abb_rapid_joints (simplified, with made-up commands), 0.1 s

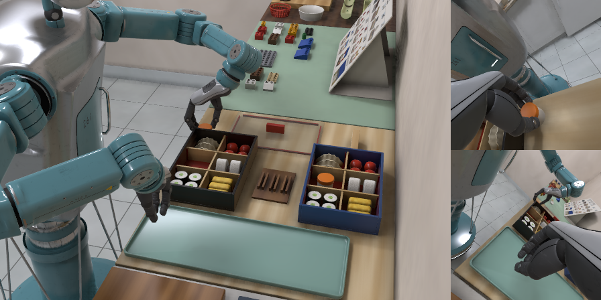R joints 117 92 -102 130 117 -65 -48, 358 -289 912, 0 0 -100, 17 98 0, 7, tips 15 36 124, 21 58 126, 4 58 125. L joints 85 38 -78 98 113 -102 -103, 409 165 839, 0 -2 -100, 97 24 0, 28, tips 15 -26 124, 22 -68 126, 4 -70 125. Torso joints 202. Base. Camera 550 -1079 1590, -6 83 -55, 100 6 -1
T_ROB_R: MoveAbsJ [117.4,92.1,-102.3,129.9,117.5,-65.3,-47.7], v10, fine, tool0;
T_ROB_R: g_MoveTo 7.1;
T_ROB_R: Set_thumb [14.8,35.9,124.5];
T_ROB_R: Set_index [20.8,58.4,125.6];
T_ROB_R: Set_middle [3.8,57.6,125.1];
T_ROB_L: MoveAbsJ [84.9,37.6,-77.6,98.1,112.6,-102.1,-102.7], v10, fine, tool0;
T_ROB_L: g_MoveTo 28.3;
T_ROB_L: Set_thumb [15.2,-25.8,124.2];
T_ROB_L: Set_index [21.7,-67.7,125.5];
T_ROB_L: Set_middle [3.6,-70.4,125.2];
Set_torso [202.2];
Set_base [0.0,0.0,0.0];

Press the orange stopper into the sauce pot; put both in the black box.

T_ROB_R: MoveAbsJ [117.4,91.9,-102.3,129.8,117.5,-65.3,-47.6], v10, fine, tool0;
T_ROB_R: g_MoveTo 7.2;
T_ROB_R: Set_thumb [14.8,36.0,124.5];
T_ROB_R: Set_index [20.8,58.2,125.5];
T_ROB_R: Set_middle [3.9,57.4,125.3];
T_ROB_L: MoveAbsJ [84.1,37.4,-78.0,97.5,111.7,-101.7,-103.4], v40, fine, tool0;
T_ROB_L: g_MoveTo 13.4;
T_ROB_L: Set_thumb [18.2,-54.8,113.2];
T_ROB_L: Set_index [20.7,-47.7,118.5];
T_ROB_L: Set_middle [4.6,-59.4,121.2];
Set_base [0.0,-0.1,0.0];
